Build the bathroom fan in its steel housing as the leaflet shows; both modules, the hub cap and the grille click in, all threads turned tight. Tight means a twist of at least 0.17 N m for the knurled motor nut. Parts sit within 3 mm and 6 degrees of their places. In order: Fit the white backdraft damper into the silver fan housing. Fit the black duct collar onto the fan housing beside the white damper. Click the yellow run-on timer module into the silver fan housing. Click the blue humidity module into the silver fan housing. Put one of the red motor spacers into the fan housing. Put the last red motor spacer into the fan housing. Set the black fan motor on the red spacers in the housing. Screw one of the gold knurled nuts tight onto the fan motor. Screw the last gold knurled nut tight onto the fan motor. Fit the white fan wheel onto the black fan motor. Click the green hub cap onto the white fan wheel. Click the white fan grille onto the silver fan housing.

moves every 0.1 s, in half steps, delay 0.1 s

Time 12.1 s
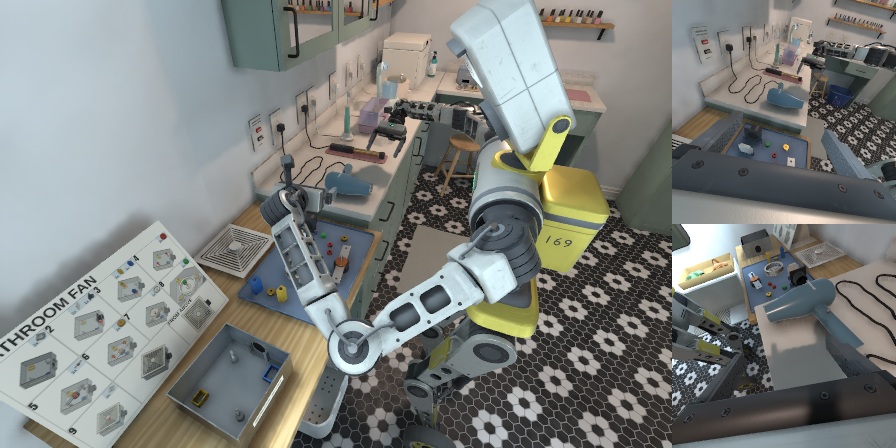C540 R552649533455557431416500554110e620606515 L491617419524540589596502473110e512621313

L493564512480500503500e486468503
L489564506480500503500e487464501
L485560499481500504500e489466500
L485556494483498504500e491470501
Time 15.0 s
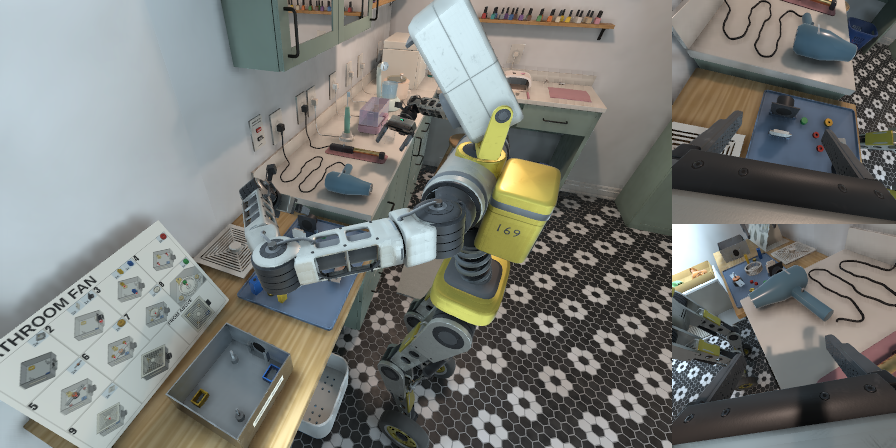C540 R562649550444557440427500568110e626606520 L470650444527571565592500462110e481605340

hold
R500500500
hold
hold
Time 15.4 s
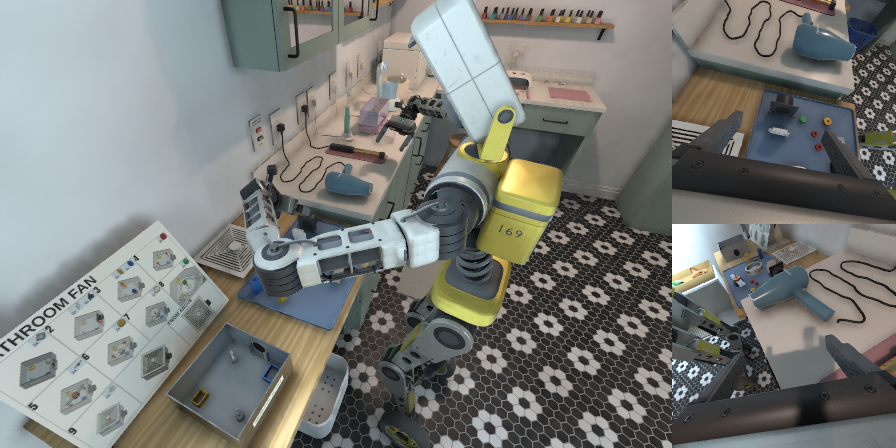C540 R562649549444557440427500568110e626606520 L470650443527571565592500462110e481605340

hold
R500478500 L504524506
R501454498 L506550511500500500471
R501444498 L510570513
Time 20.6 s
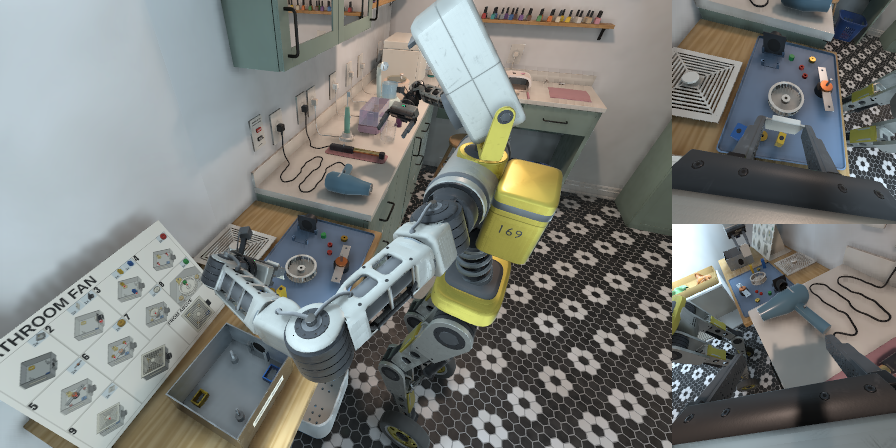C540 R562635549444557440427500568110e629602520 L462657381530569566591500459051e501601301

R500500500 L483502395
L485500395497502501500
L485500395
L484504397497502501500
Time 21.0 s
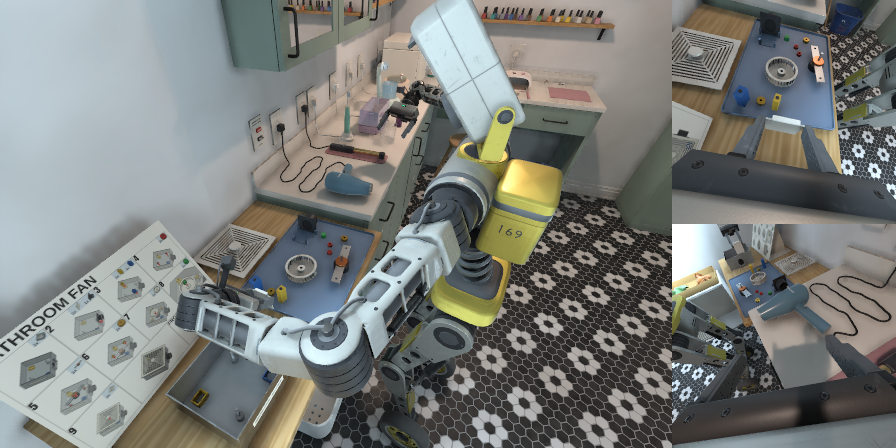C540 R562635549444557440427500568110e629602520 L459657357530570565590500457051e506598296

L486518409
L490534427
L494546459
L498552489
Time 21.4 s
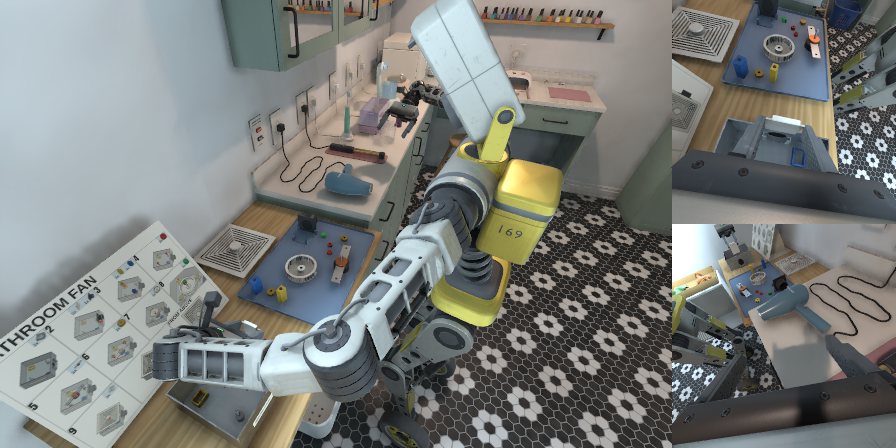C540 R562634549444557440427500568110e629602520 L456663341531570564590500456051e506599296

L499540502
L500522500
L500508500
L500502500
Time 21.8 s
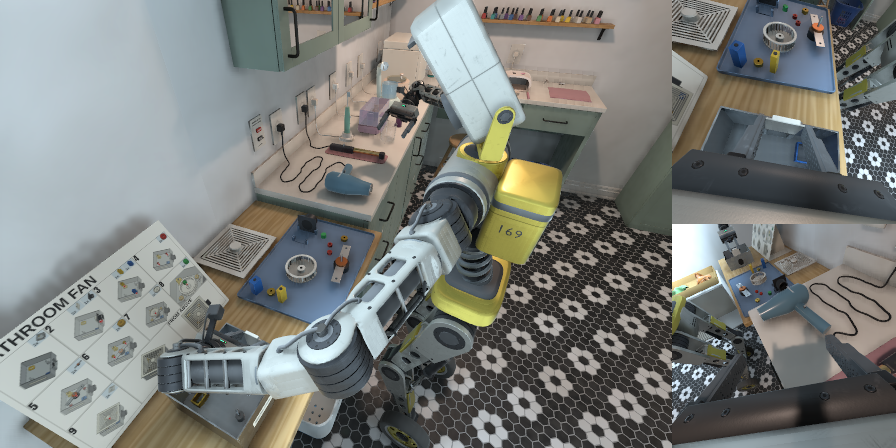C540 R562635549444557440427500568110e629602520 L456669341531570564590500456051e505601297

hold
L500500500
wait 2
L500504506497502501500
L498508510496504500500
L499512508
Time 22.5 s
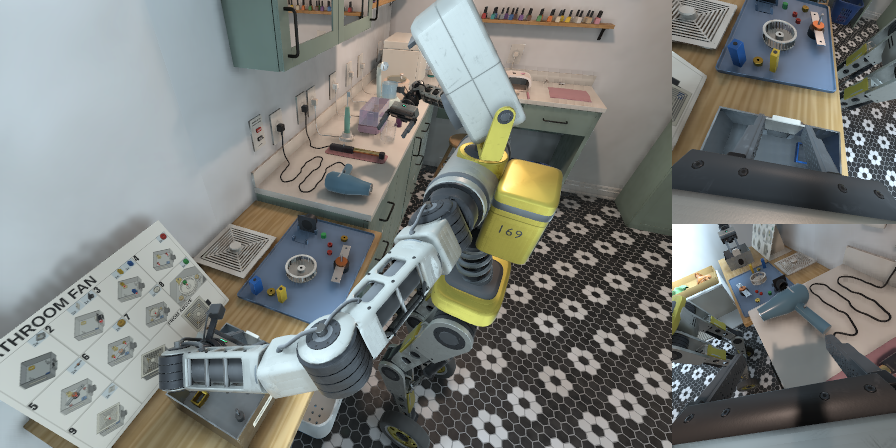C540 R562635549444557440427500568110e629602520 L456670343532572562589500455051e504602298

L499514502
L501514498
L500512500
L500508500
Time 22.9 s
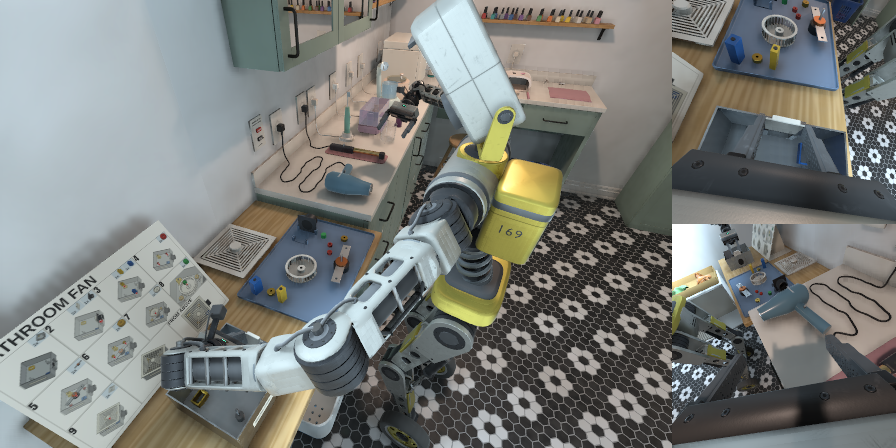C540 R562635549444557440427500568110e629602520 L456673343532572562589500455051e503603299

hold
hold
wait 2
L500518500e491500507
L500536500
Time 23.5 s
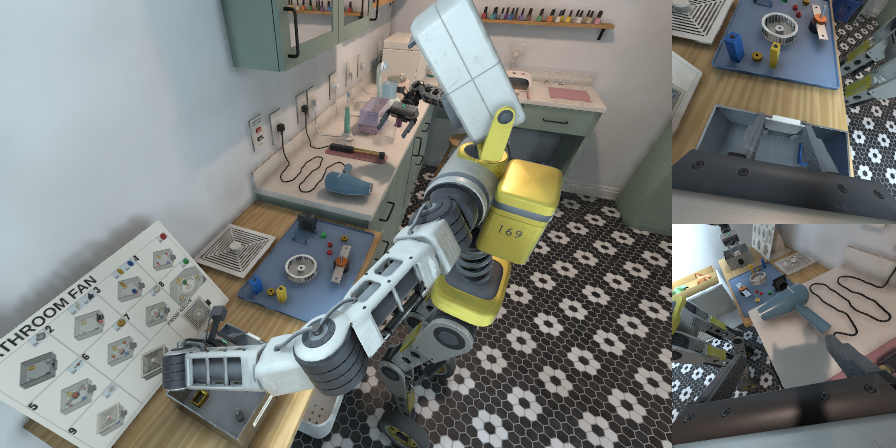C540 R562635549444557440427500568110e629602520 L456673343532572562589500455051e503603299

L500538500
L503530499499500502510
L500514500499500502509
hold
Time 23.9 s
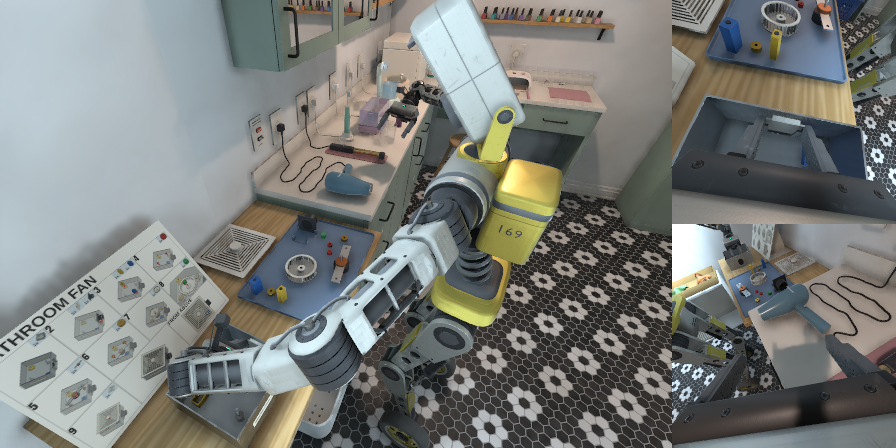C540 R562635549444557440427500568110e629602520 L456681343531572562589500455061e501605301

hold
L500500500
hold
hold
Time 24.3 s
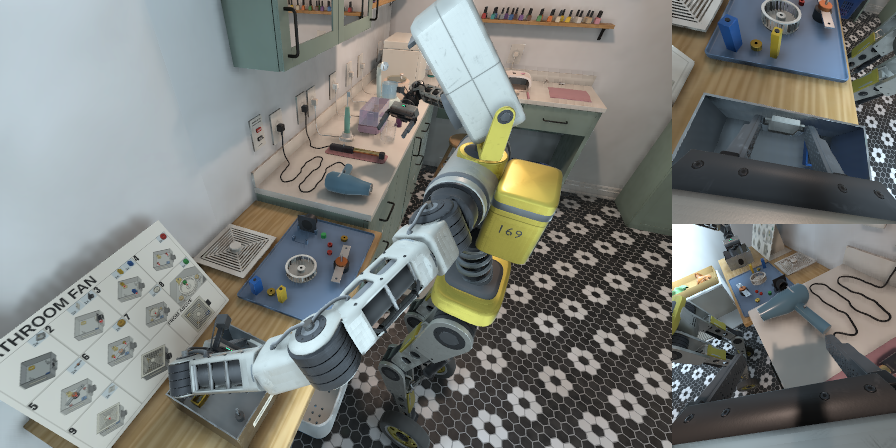C540 R562635549444557440427500568110e629602520 L456681343531572562589500455060e501605301

L500472500
L500446504
L506442530495498502500
L513454561490498503500
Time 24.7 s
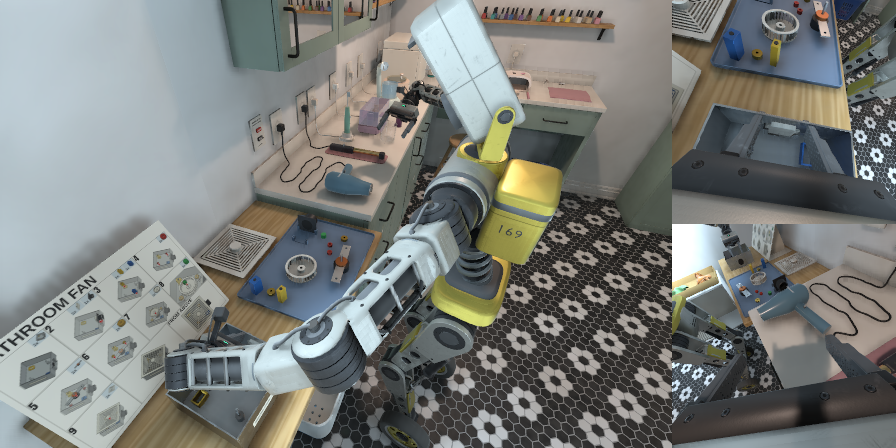C540 R562634549444557440427500568110e629602520 L457672346530573561590500455060e504601298

L517474584487498506500
L517490595486498508500
L519498600484498507500
L520500602484498507500
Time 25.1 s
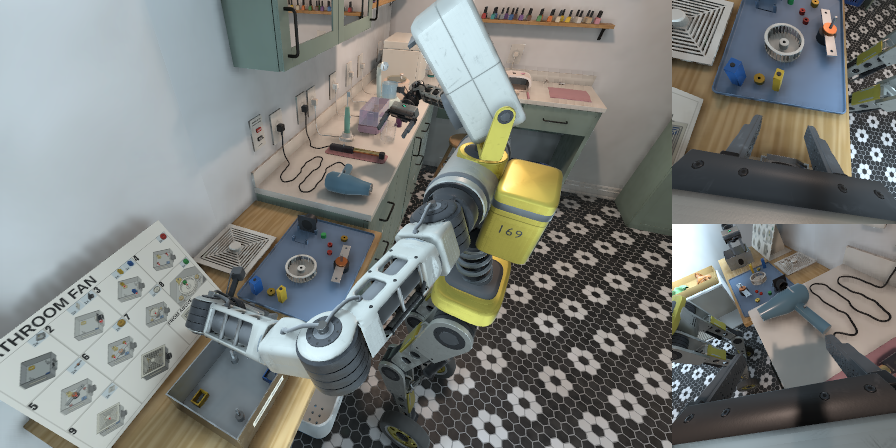C540 R562635549444557440427500568110e629602520 L461669366526581553590500457060e503600299

L520502602484498507500
L519502602484498507505
L519502600484498507500
L519502600484498509503
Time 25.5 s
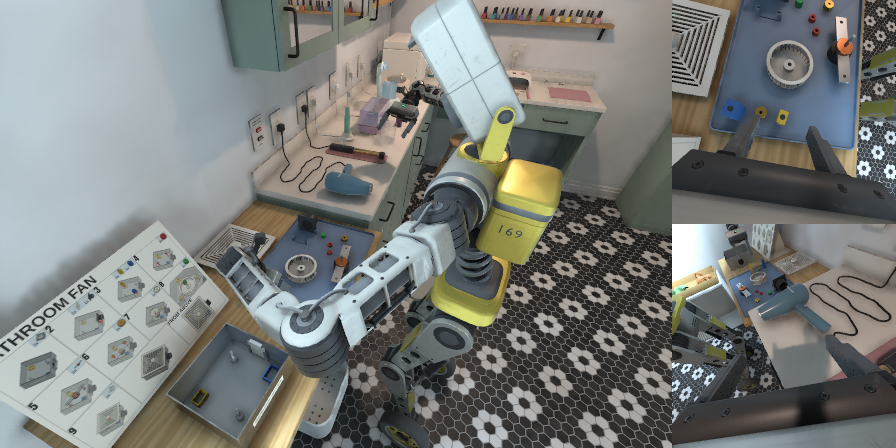C540 R562635549444557440427500568110e629602520 L465669388520588543591499458065e495604308

L521502600484498509500e454510570
L521502600484498507503e453508583
L519502600484498507500e456508592
L519502600484498507503e460504598
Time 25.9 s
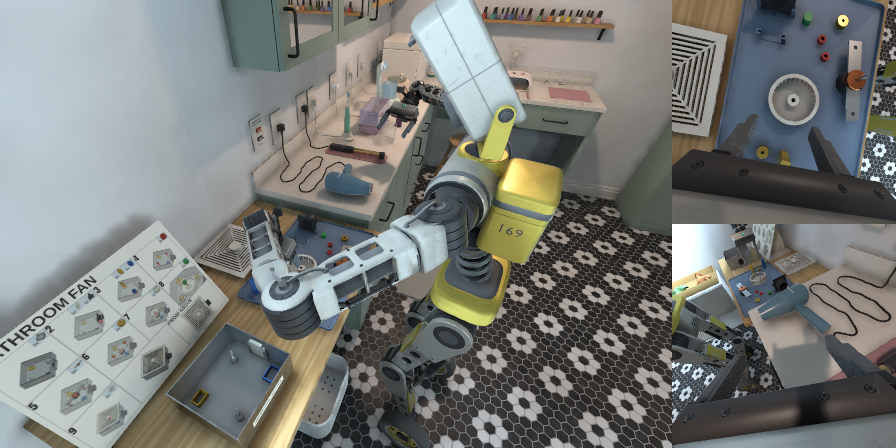C540 R562634549444557440427500568110e629601520 L470670408515593533591500458071e488606320

L519500600484498507500
L519500600484498507503
L519502600484498507500
L519502600484498509500
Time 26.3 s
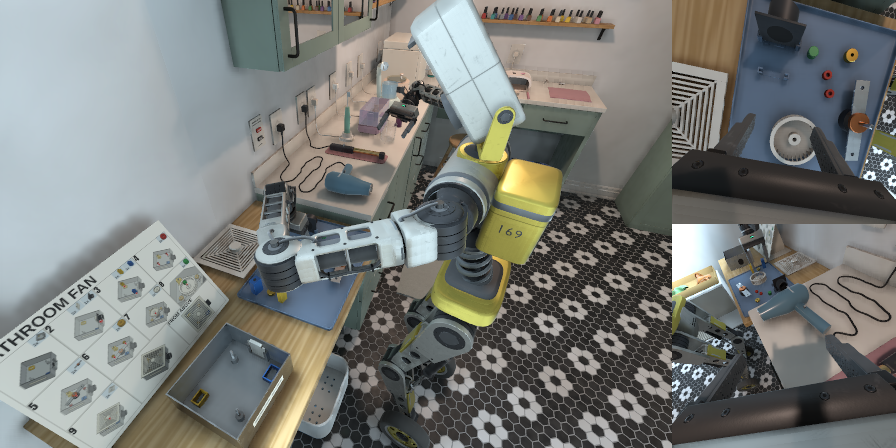C540 R562634549444557440427500568110e629602520 L474670430510597521592499460077e480607344

L521500600484498509500
L521500600484498507500
L519500600484498507500
L519500595484498507500
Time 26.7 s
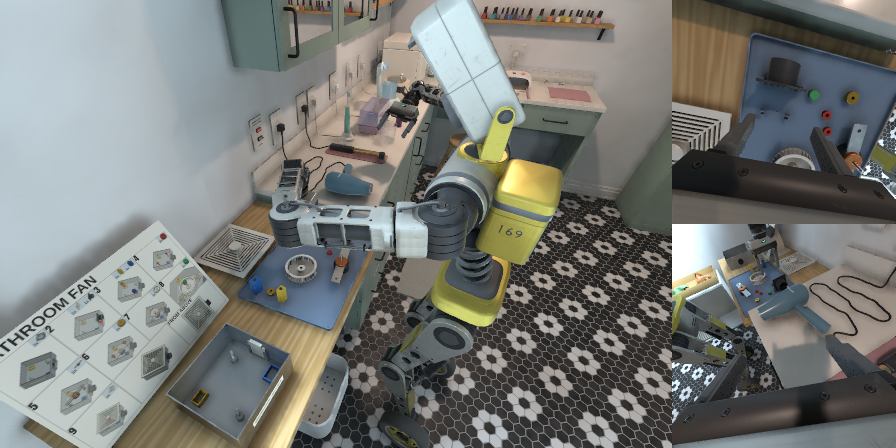C540 R562635549444558440427500568110e629601520 L479670452504600509592499461077e482606372

L516500579487498506500
L514502559492500505500
L507506533
L501510513499500502500
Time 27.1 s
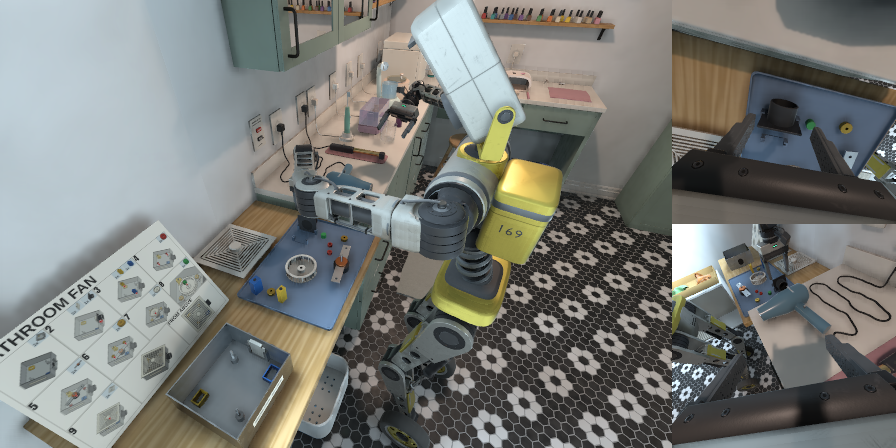C540 R562635549444557440427500568110e629601520 L482671468500600500593500462077e494606398

hold
L500504500
hold
hold
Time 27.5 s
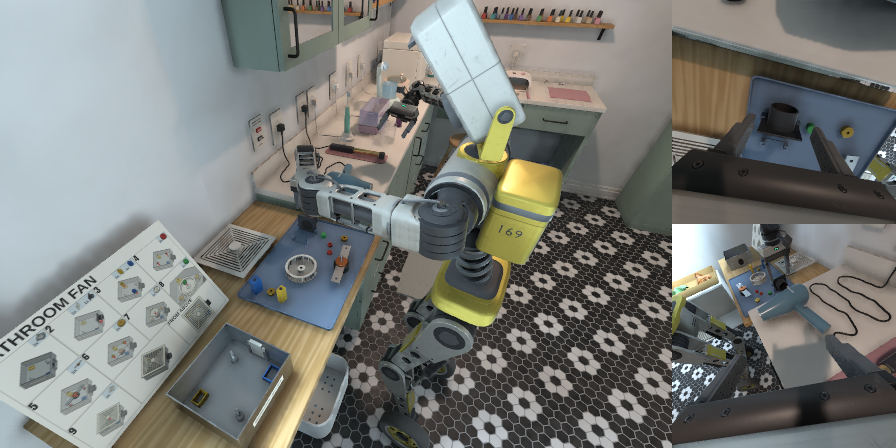C540 R562635549444557440427500568110e629602520 L482672468500600500593500462077e495606398

hold
L498522499499502502489
L498544499497502501500
L500554500
L500550500
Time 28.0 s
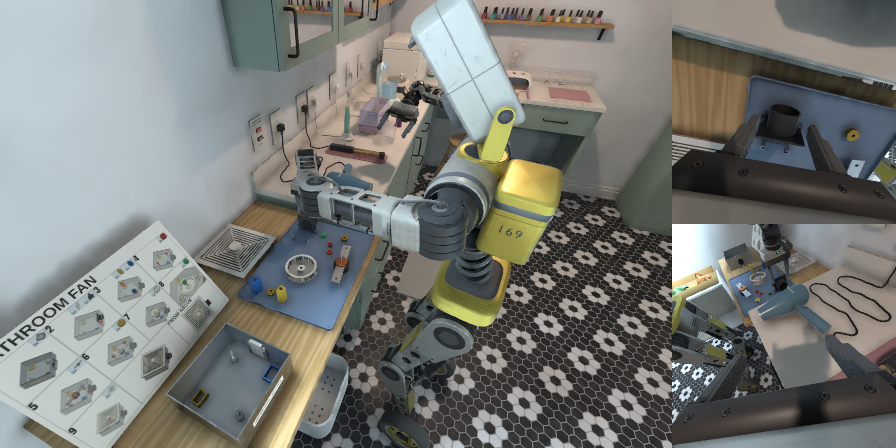C540 R562635549444557440427500568110e629602520 L482678468499600499592500462066e497610400

L500538500
L500526500
L499514502
hold
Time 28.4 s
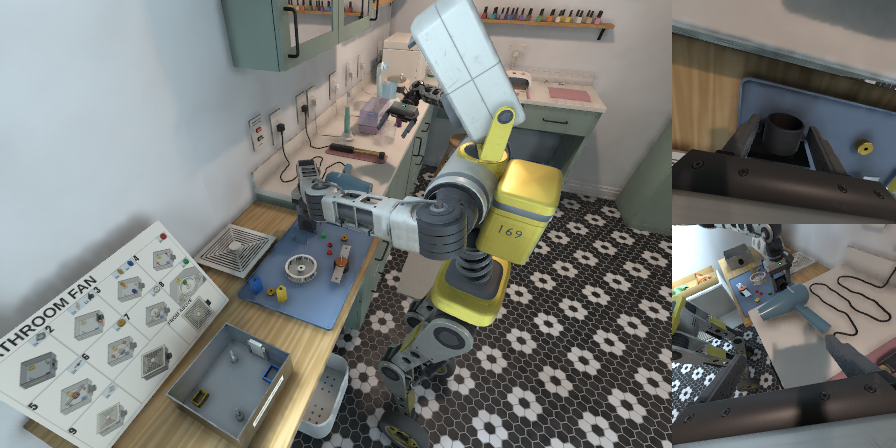C540 R562635549444557440427500568110e629602520 L482686468500600499592500462066e499613401

hold
L500498500500500500460
L500498500500500500460
L500500500500500500460
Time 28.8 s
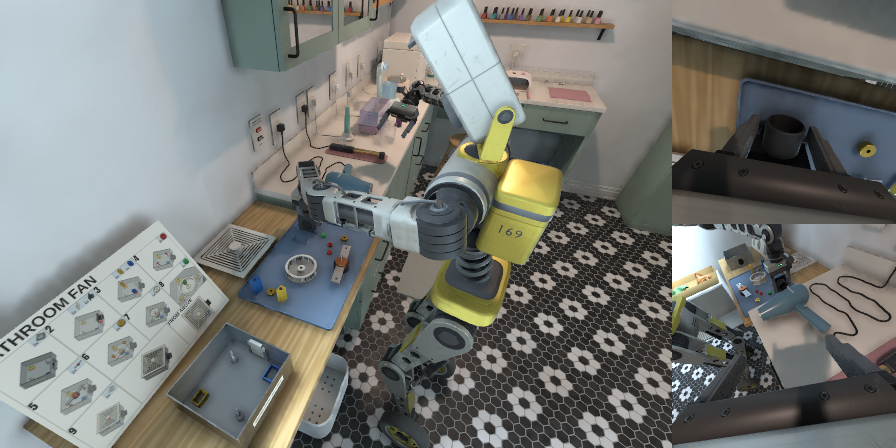C540 R562635549444557440427500568110e629602520 L482686468499600499592500462057e499613401

L500500500500500500490
L501500498500500500490
L500500500500500500490
hold
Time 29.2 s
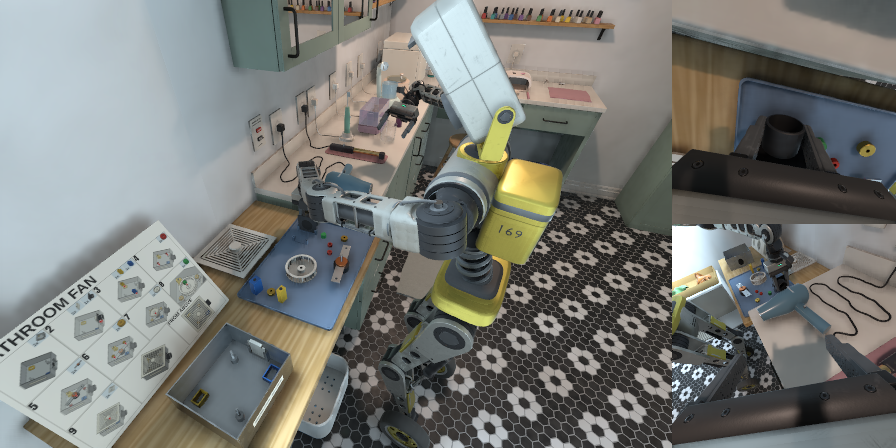C540 R562635549444557440427500568110e629602520 L482686468499600499592500462048e499613401

hold
hold
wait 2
L500472500
L500442496
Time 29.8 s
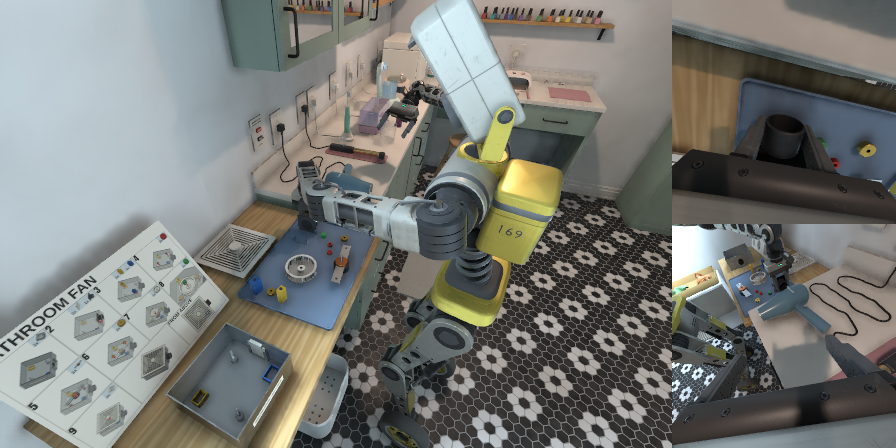C540 R562635549444557440427500568110e629602520 L482684468499600499592500461048e498612401

L495422479
L492418458
L488434431
L486458409500502500500
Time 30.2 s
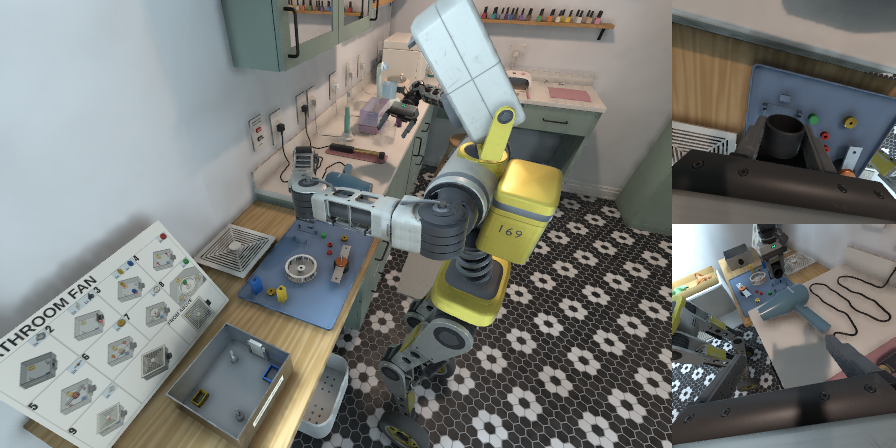C540 R562635549444557440427500568110e629602520 L480667459499600499592501461048e488604389

L482478397
L481490394499502497500
L482498392499502497500
L482500392
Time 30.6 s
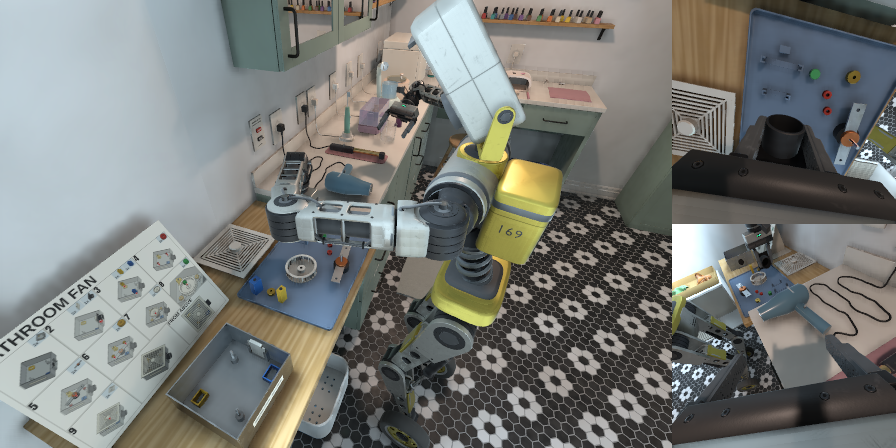C540 R562635549444557440427500568110e629602520 L477664440499600500592501460048e481601371

L482502390
L482502390499502497500
L482502392
L483502395500502500500
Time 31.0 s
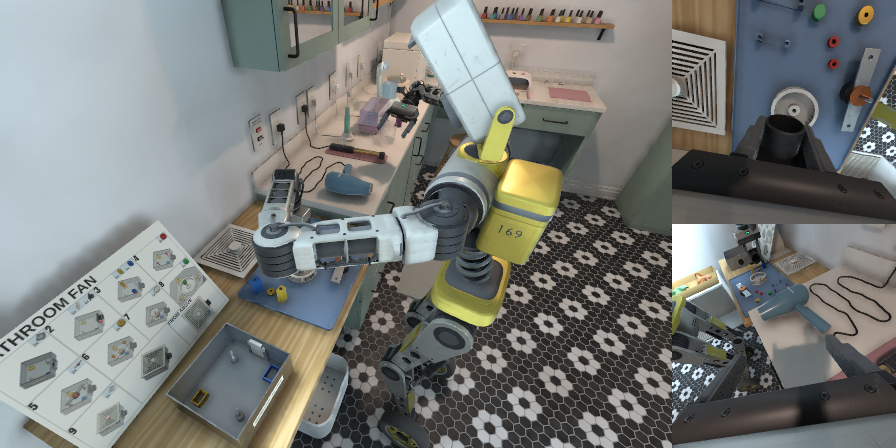C540 R562635549444557440427500568110e629602520 L472664413500600500591500459048e480600342

L483502395500502500500
L482500392e531490409
L482500392498502499500e537484409
L481500394
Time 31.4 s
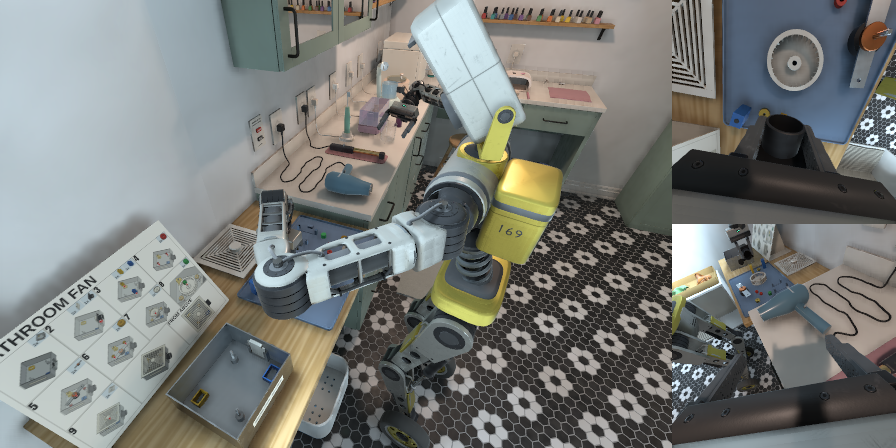C540 R562635549444557440427500568110e629602520 L468665389499600500591501458048e487598320

L483500395500502500500
L483502395
L483506395
L483512401499502497500
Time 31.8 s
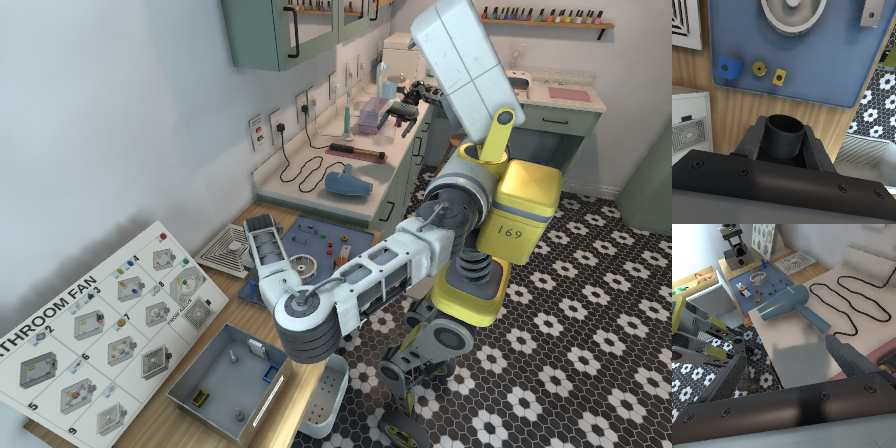C540 R562634549444557440427500568110e629602520 L464665366499600500590501457048e498597303

L487522424
L490530449
L495526474499500502500
L499518491
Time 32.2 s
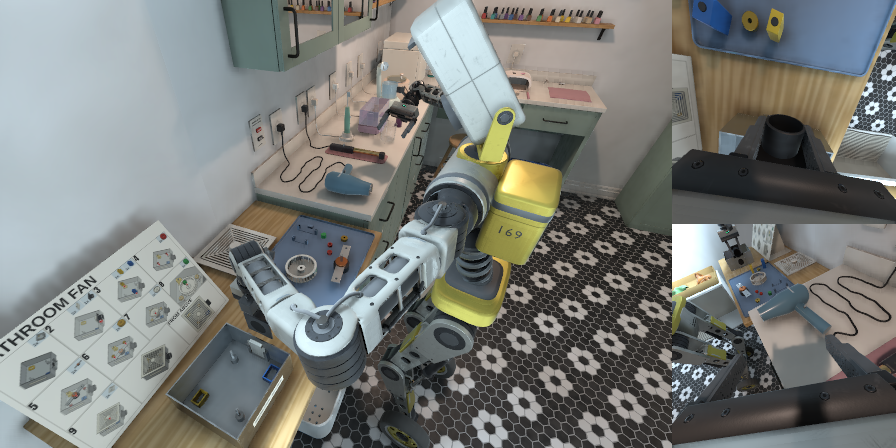C540 R562635549444557440427500568110e629602520 L461670354501600500590499456048e503598298

L500508500
hold
hold
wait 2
L499504497
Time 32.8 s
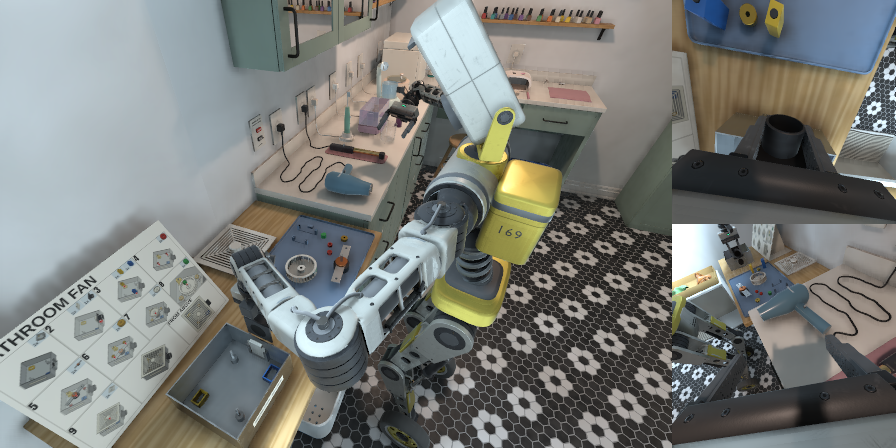C540 R562635549444557440427500568110e629602520 L461672353500600500590500456048e504598298

L496508494500502500500
L498512495
L501512498
L500512500
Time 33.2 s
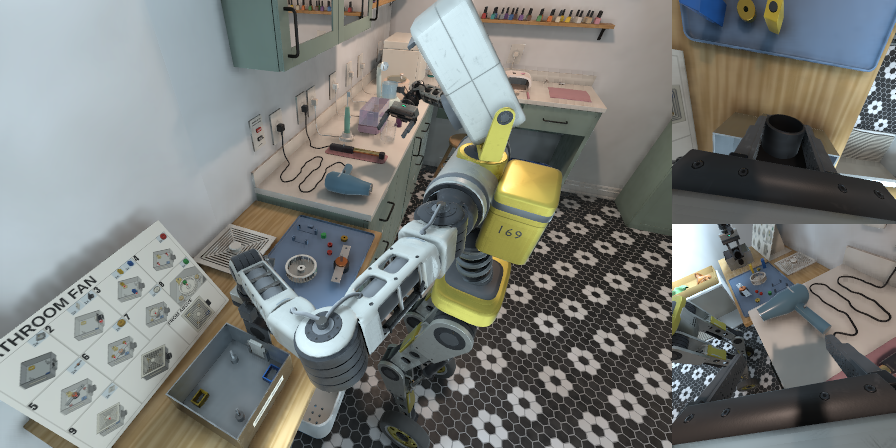C540 R562635549444557440427500568110e629602520 L461674353500600500589500455048e503598298

L500512500
L500508500
L500502500500500500500
hold
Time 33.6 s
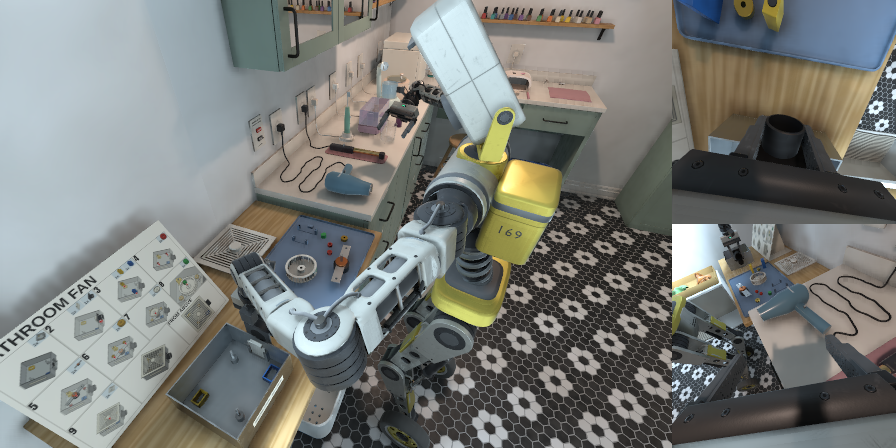C540 R562635549444557440427500568110e629602520 L461676352500600500589500455048e503598298

hold
L500516500
L500532500
L500540500
L500538500
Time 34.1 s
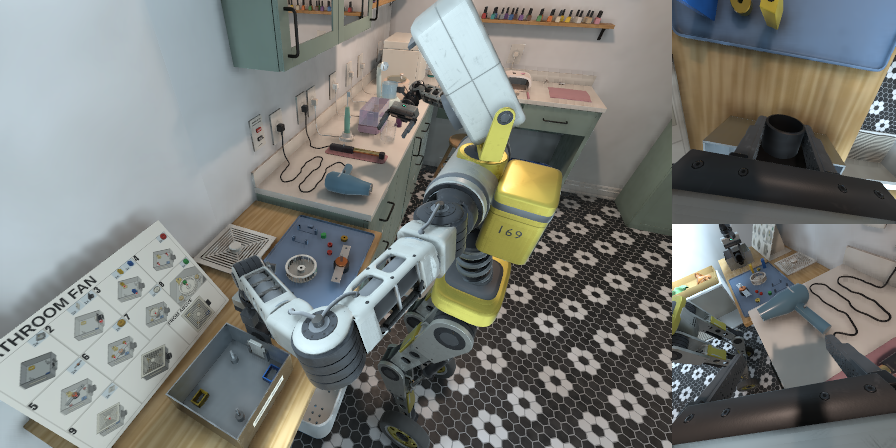C540 R562635549444557440427500568110e629602520 L461680352500600500589500455048e502600300

L500530500
L500520500500500500510
L499510502
hold
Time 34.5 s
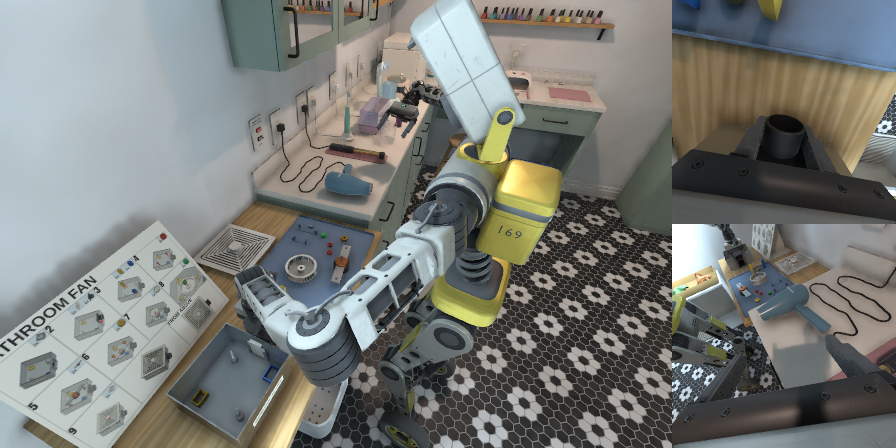C540 R562635549444557440427500568110e629602520 L461686352500600500589500455053e501601301

hold
hold
hold
L501472498
L500442500
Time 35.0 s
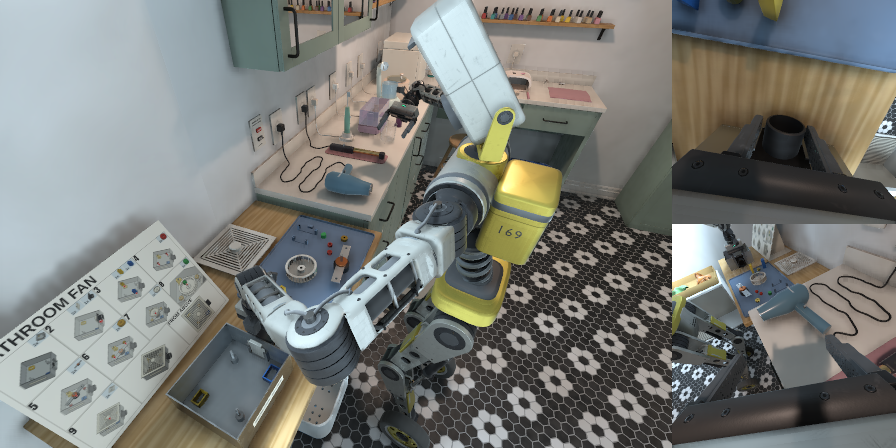C540 R562635549444557440427500568110e629602520 L461686353500600500589500455058e501601301

L500426500
L500428500
L500446500
L500466500
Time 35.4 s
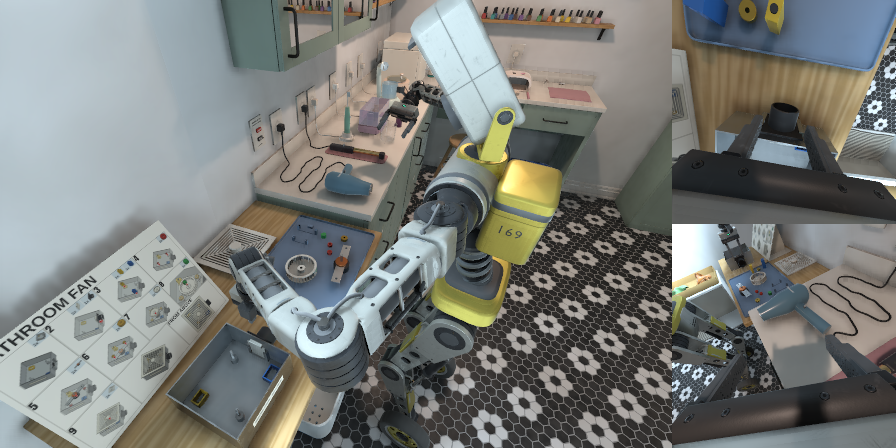C540 R562635549444557440427500568110e629602520 L461669353500600500589500455058e504598297

L500484500
hold
L500500500
hold
B500500501
B500500511
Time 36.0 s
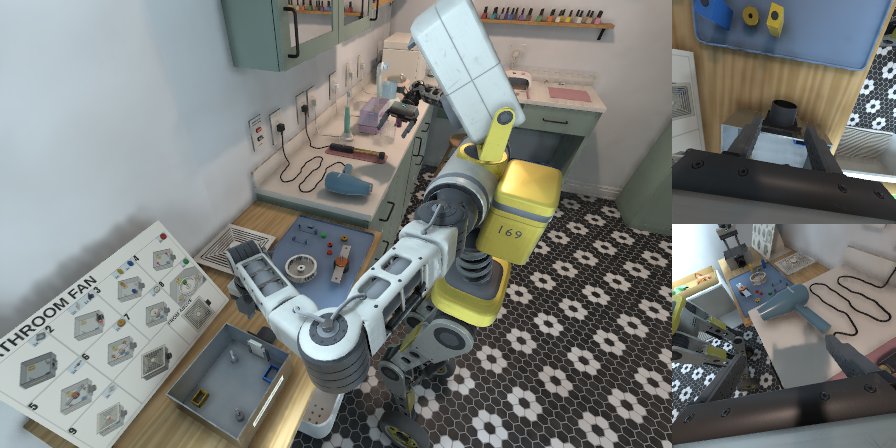C540 R562635549444557440426500568110e628602520 L461667352500600500589500455058e505597297

B500500528
R496500499 B500500544
L500500496 B500500550
L501500498 B500500546
